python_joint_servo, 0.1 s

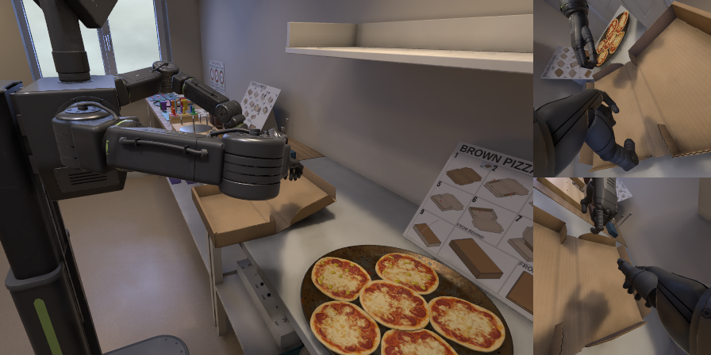R joints 89 48 -102 113 53 -39 35, 534 -90 984, 20 4 -98, 68 71 16, 0, tips 54 80 67, 20 67 88, 4 71 94, -11 65 89, -26 57 77. L joints 102 47 -117 109 87 -36 -14, 513 124 970, 18 14 -97, -30 95 8, 32, tips 13 -9 91, 13 -70 91, 5 -36 62, -8 -34 55, -18 -33 50. Torso joints 757. Base. Camera 133 -840 1380, 38 83 -40, 91 -41 0
right.servo_j([1.552, 0.846, -1.786, 1.976, 0.918, -0.678, 0.614])
right.gripper.move(0.000)
right.move_thumb(0.054, 0.080, 0.067)
right.move_index(0.020, 0.067, 0.088)
right.move_middle(0.004, 0.071, 0.094)
right.move_ring(-0.011, 0.065, 0.089)
right.move_little(-0.026, 0.057, 0.077)
left.servo_j([1.779, 0.820, -2.040, 1.901, 1.515, -0.631, -0.247])
left.gripper.move(0.032)
left.move_thumb(0.013, -0.009, 0.091)
left.move_index(0.013, -0.070, 0.091)
left.move_middle(0.005, -0.036, 0.062)
left.move_ring(-0.008, -0.034, 0.055)
left.move_little(-0.018, -0.033, 0.050)
torso.move(0.757)
base.move(0.000, 0.000, 0.000)

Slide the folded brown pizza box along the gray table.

right.servo_j([1.642, 0.930, -1.857, 2.094, 1.097, -0.697, 0.360])
left.servo_j([1.821, 0.931, -2.054, 2.039, 1.501, -0.683, -0.263])
left.move_middle(0.005, -0.036, 0.063)
left.move_ring(-0.009, -0.034, 0.055)
